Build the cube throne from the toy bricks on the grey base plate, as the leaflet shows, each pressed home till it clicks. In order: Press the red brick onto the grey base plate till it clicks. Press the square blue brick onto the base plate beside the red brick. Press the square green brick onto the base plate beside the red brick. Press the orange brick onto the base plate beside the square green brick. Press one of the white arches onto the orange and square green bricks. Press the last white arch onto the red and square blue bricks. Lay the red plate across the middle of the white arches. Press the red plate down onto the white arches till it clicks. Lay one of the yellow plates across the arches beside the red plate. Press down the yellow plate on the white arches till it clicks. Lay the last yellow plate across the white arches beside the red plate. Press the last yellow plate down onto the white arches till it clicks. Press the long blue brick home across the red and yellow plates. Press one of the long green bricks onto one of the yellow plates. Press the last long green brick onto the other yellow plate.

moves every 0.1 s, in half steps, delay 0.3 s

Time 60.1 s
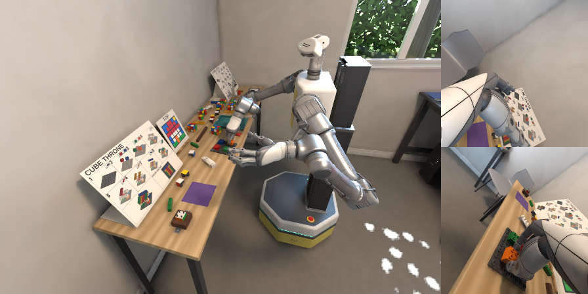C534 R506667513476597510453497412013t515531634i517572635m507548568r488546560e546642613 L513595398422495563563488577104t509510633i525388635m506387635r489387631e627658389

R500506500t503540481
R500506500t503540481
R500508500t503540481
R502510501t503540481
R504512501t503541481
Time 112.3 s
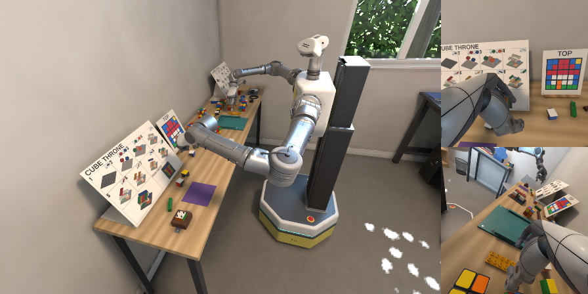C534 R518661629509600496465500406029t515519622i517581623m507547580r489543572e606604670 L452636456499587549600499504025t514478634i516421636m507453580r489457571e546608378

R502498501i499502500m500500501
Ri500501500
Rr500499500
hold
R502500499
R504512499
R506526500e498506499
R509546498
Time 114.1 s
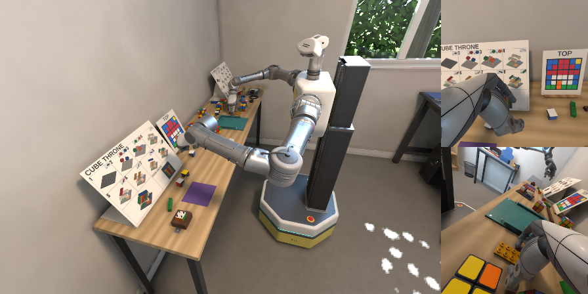C534 R519676628512599496468500405027t515520622i517580623m507547581r489543572e603611669 L453636456499587549600499504025t514478634i516421636m507453580r489457571e546608378

Ri501495500
Rt501504500i501495500
Rt501504500i500495500
Rt501504500i500495500
Rt501505500i500495500
Rt501505500i501495500
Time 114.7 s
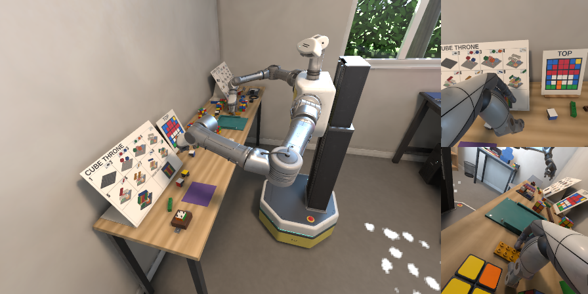C534 R519676628512599496468500405018t516526622i518574623m507547581r489543572e603611669 L453636456499587549600499504025t514478634i516421636m507453580r489457571e546608378

Rt500502499i500498499m500500499
Rt500505499i501496498m500500497r500501498
Rt501506499i501494498m500500497r500500497
Rm500500497r500500497
Rt501507498m500500497r500500497
Rt501508498i501493498m500500497r500501497
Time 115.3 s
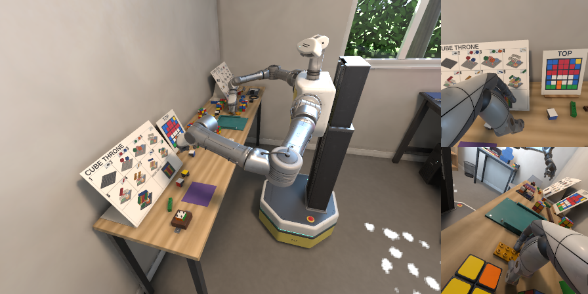C534 R519675628512599496468500405013t516529622i518570623m507547578r489544570e603611669 L453636456499587549600499504025t514478634i516421636m507453580r489457571e546608378

Rt501509497i501492497m500500497
Ri501491497m500500497r500501498
R502498499t501510497r500501498
R502494499t501511497i502490496m500501498r500501497
R502490501t501512497i502489496m500501498
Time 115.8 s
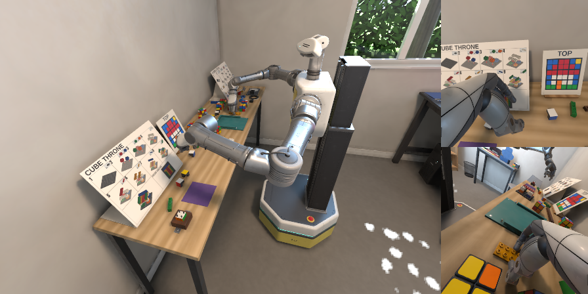C534 R519675628512599496468500405013t516529623i518570624m507547574r489544566e603611669 L453636456499587550600499504025t514478634i516421636m507453580r489457571e546608378

R502482501t501512496i502488495m500501498
R502474501t501513496i502487495m500500498r500501498
R502454501t501514496i502486494m500500498
R502430499t501514496
R500412485t501514496r500500499e492460500
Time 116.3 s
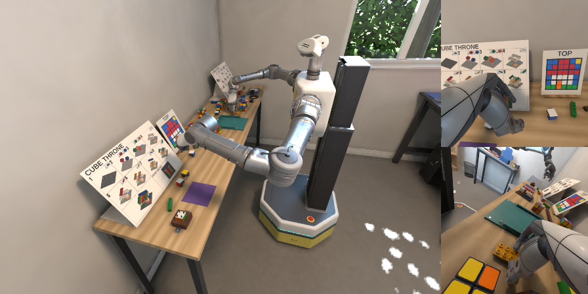C534 R519673628512599496468500405013t516530623i518570624m507548570r489546563e603610669 L452636456499587550600499504025t514478634i516421636m507453580r489457571e546608378

R496410465t501514495m500501499e484458497
R489426438500502500500t501514495
R484456414500504500500t501514495
R480482398498504499500t501514496
R479496394498504499500
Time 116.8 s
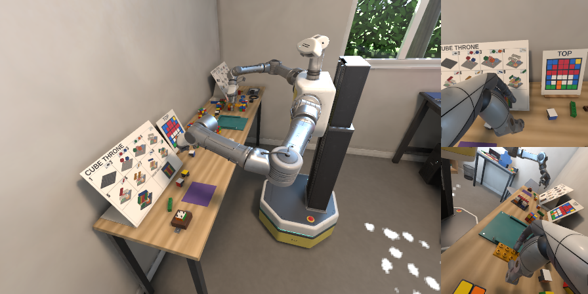C534 R519653623511599497468500405014t516529623i518570624m507549568r489546561e603601669 L453636456499587549600499504025t514478634i516421636m507453580r489457571e546608378

R481500394
R481498394499504502500t501514495e440512476
R481498394499504502500t501514495e437506473
R479498394499504502500
R479502394498504501500
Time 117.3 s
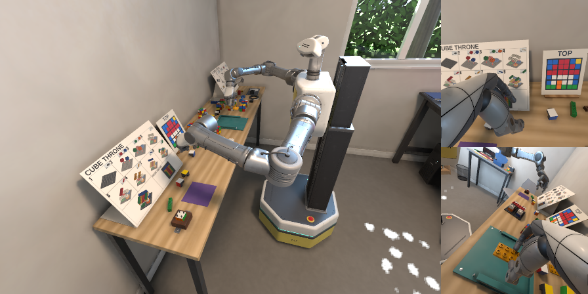C534 R513650596512599496465501406014t516529623i518570624m507549568r489546560e590602666 L452636456499587549600499504025t514478634i516421636m507453580r489457571e546608378

R479498394498506501500
R481498394
R481498394499504502500
R481500394499504502500
R480500396499506502500e431508436
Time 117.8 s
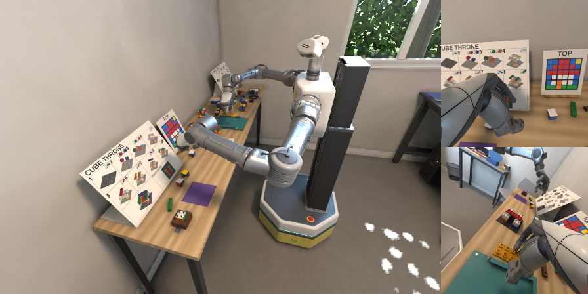C534 R507650567512599496461501408014t516530623i518570624m507549568r489546560e572605656 L452636456499587549600499504025t514478634i516421636m507453580r489457571e546608378

R478500396e436504435
R479500394499504504500
R481500394499504502500
R478498396499506502500
R478500396
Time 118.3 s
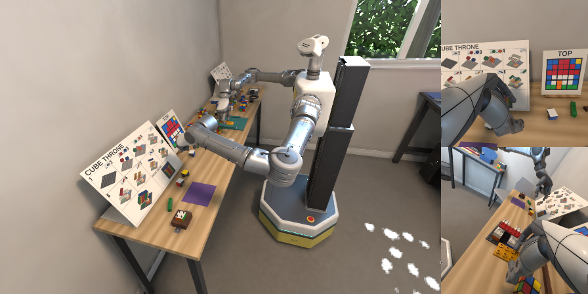C534 R501650539512599496458501409014t516530622i518570624m507549568r489546560e553606640 L452636456499587549600499504025t514478634i516421636m507453580r489457571e546608378

R480504396498504501500
R483518408498504501500
R485540425499504502500
R489548453
R495540482
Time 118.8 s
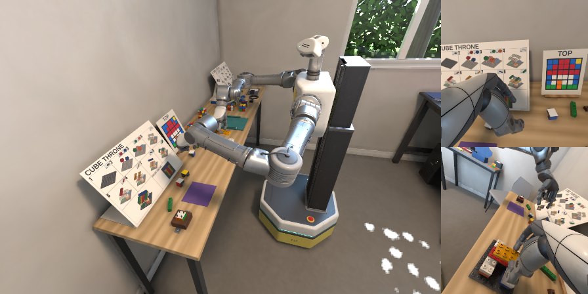C534 R495651510512599495455501411014t516530622i518570624m507549568r489546560e538608618 L452636455499587549600499504025t514478634i516421636m507453580r489457571e546608378

R500524500
R501512502
R501504502
R501502502
R501500502499502502500
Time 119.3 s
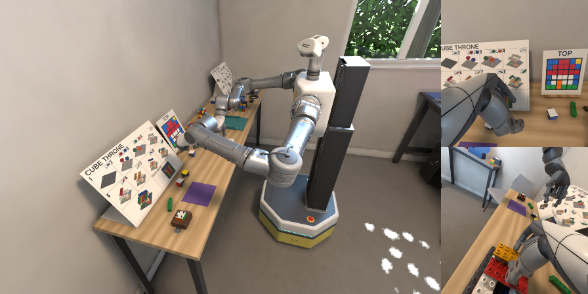C534 R493660501511599495454501411014t516530622i518570624m507549568r489546560e534614607 L452636456499587549600499504025t514478634i516421636m507453580r489457571e546608378

hold
hold
hold
R499502502497500497500
R497506503493500494500e502508501
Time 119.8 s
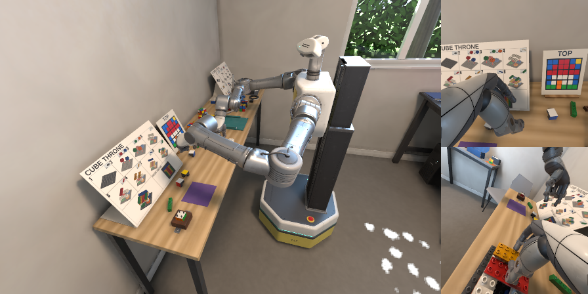C534 R493661501510599495453500412014t516530622i518570624m507549568r489546560e535615608 L452636456499587550600499504025t514478634i516421636m507453580r489457571e546608378

R499508502
R501506502
R504504501
R503502503
R503504503
